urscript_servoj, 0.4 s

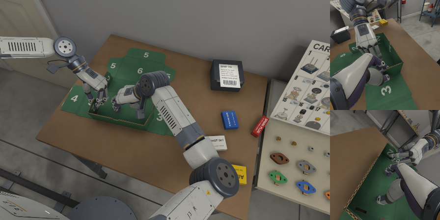R joints 56 29 -63 91 86 -71 -46, 511 -28 817, 2 1 -100, -11 99 0, 75, tips 15 1 124, 24 91 125, 7 92 125, -10 40 65, -22 39 59. L joints 88 37 -109 85 137 -58 -49, 486 95 836, -40 -4 -91, -12 99 0, 0, tips 17 -38 125, 27 -53 126, 5 -53 125, -10 -43 56, -22 -42 51. Torso joints 631. Camera 189 -283 1513, 47 16 -87, 34 -94 1
servoj([0.9858, 0.5031, -1.0927, 1.5852, 1.5097, -1.2476, -0.8098]) # right
rq_move(55) # right
set_thumb([0.015, 0.001, 0.124]) # right
set_index([0.024, 0.091, 0.125]) # right
set_middle([0.007, 0.092, 0.125]) # right
set_ring([-0.010, 0.040, 0.065]) # right
set_little([-0.022, 0.039, 0.059]) # right
servoj([1.5392, 0.6537, -1.9009, 1.4792, 2.3865, -1.0143, -0.8547]) # left
rq_move(255) # left
set_thumb([0.017, -0.038, 0.125]) # left
set_index([0.027, -0.053, 0.126]) # left
set_middle([0.005, -0.053, 0.125]) # left
set_ring([-0.010, -0.043, 0.056]) # left
set_little([-0.022, -0.042, 0.051]) # left
set_torso([0.631])

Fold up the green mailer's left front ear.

servoj([0.9602, 0.5034, -1.0958, 1.5561, 1.5179, -1.2345, -0.8480]) # right
rq_move(60) # right
set_thumb([0.015, 0.003, 0.125]) # right
set_middle([0.007, 0.092, 0.126]) # right
set_little([-0.021, 0.039, 0.059]) # right
servoj([1.6875, 0.7670, -1.9401, 1.7751, 2.1748, -0.8151, -0.7077]) # left
rq_move(140) # left
set_thumb([0.016, -0.016, 0.124]) # left
set_index([0.027, -0.076, 0.125]) # left
set_middle([0.005, -0.075, 0.125]) # left
set_ring([-0.010, -0.040, 0.060]) # left
set_little([-0.022, -0.041, 0.054]) # left
